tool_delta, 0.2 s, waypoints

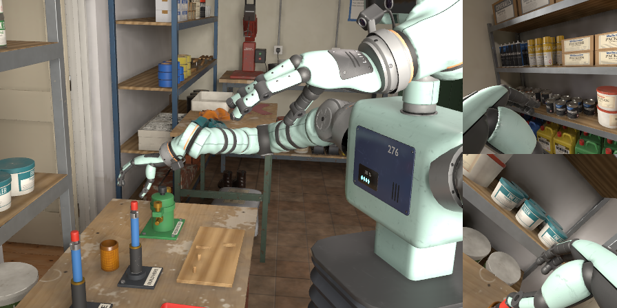R -235 460 1212, -34 94 -1, -92 -33 22, 51, tips 26 14 105, 21 79 105, 5 75 106. L 40 109 523, -67 68 31, 63 29 72, 81, tips 13 10 103, 18 -89 104, 3 -89 105. Base. Camera 719, 1 29 96, 100 -3 0

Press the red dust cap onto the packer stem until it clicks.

R500500500500500500487t534559467i501538481m499545488 L500500500 B500500500
